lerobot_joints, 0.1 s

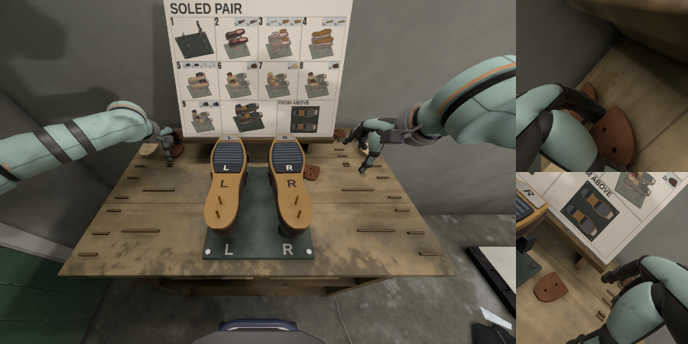R joints 84 87 -47 128 102 -90 92, 515 -220 149, 0 10 -100, 100 4 0, 53, tips 15 1 105, 18 88 105, 4 44 79. L joints 85 70 -68 89 81 -65 66, 676 291 16, 0 0 -100, -100 -1 0, 68, tips 13 1 105, 18 -79 105, 4 -80 105. Torso joints 123. Base. Head 0 33. Camera 237 1 420, 64 0 -76, 0 -100 0
{"right_j1.pos": 84.3, "right_j2.pos": 87.1, "right_j3.pos": -46.5, "right_j4.pos": 128.2, "right_j5.pos": 102.0, "right_j6.pos": -90.1, "right_j7.pos": 92.1, "right_grip.pos": 66, "right_thumb_x.pos": 14.7, "right_thumb_y.pos": 0.7, "right_thumb_z.pos": 104.9, "right_index_x.pos": 18.3, "right_index_y.pos": 88.2, "right_index_z.pos": 104.5, "right_middle_x.pos": 4.2, "right_middle_y.pos": 43.9, "right_middle_z.pos": 78.7, "left_j1.pos": 84.7, "left_j2.pos": 70.3, "left_j3.pos": -68.4, "left_j4.pos": 88.8, "left_j5.pos": 80.8, "left_j6.pos": -65.2, "left_j7.pos": 65.8, "left_grip.pos": 84, "left_thumb_x.pos": 12.7, "left_thumb_y.pos": 0.8, "left_thumb_z.pos": 104.6, "left_index_x.pos": 17.7, "left_index_y.pos": -79.3, "left_index_z.pos": 105.2, "left_middle_x.pos": 3.8, "left_middle_y.pos": -79.9, "left_middle_z.pos": 105.0, "t1.pos": 123.2, "forward.pos": 0.0, "left.pos": 0.0, "turn_left.pos": 0.0, "pan.pos": 0.1, "tilt.pos": 32.6}

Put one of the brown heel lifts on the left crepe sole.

{"right_j1.pos": 78.4, "right_j2.pos": 89.9, "right_j3.pos": -44.7, "right_j4.pos": 129.6, "right_j5.pos": 97.3, "right_j6.pos": -80.9, "right_j7.pos": 92.8, "right_grip.pos": 67, "right_thumb_x.pos": 14.9, "right_thumb_y.pos": 0.5, "right_thumb_z.pos": 104.8, "right_index_x.pos": 18.0, "right_index_y.pos": 91.4, "right_index_z.pos": 102.8, "right_middle_x.pos": 3.2, "right_middle_y.pos": 47.4, "right_middle_z.pos": 82.7, "left_j1.pos": 84.7, "left_j2.pos": 70.0, "left_j3.pos": -68.4, "left_j4.pos": 88.5, "left_j5.pos": 81.1, "left_j6.pos": -65.5, "left_j7.pos": 65.7, "left_grip.pos": 84, "left_thumb_x.pos": 12.0, "left_thumb_y.pos": 1.6, "left_thumb_z.pos": 104.6, "left_index_x.pos": 17.7, "left_index_y.pos": -79.9, "left_index_z.pos": 105.7, "left_middle_x.pos": 3.8, "left_middle_y.pos": -79.7, "left_middle_z.pos": 105.0, "t1.pos": 123.2, "forward.pos": 0.0, "left.pos": 0.0, "turn_left.pos": 0.0, "pan.pos": -0.1, "tilt.pos": 32.4}
